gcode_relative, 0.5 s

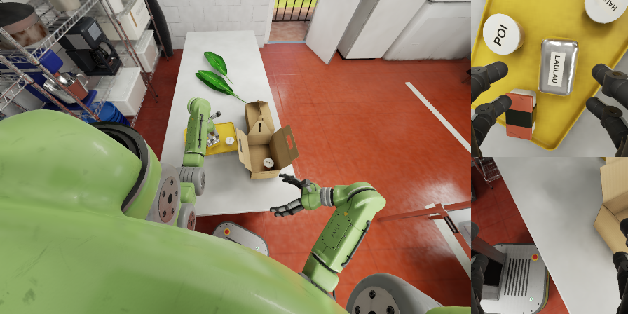R 322 -54 229, -10 76 -64, 99 7 -7, 126, tips 18 -74 147, 18 74 147, -18 74 147, -18 -74 147. L 531 396 120, 22 8 -97, -47 -87 -18, 77, tips 18 47 146, 18 -47 146, -18 -47 146, -18 47 146. Base. Camera 92 29 832, 44 21 -87, 43 -90 0

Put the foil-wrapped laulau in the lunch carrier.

T2 G91 G1 X3.1 Y-0.2 Z-57.1 A-0.5 B0.1 C-3.5 S75.2
T2 M100 (index) 0.0 1.0 0.0
T2 M100 (middle) 0.0 0.9 0.0
T2 M100 (ring) 0.0 -0.6 0.0
